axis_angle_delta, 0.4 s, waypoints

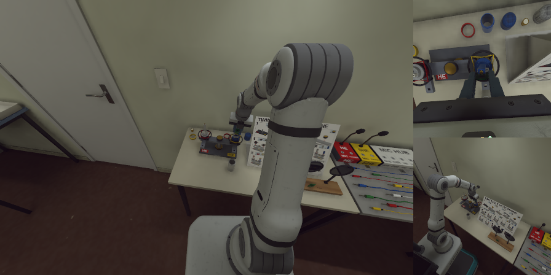R 581 -19 195, 21 -1 -98, -19 -98 -3, 23. Base. Camera 4 151 738, 69 0 -72, 1 -100 0

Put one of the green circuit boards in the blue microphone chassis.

position: 0.0 0.0 -1.9; rotation: 1.00 -0.09 0.02 4.8; gripper: 2.1
base: 0.0 0.0 0.0
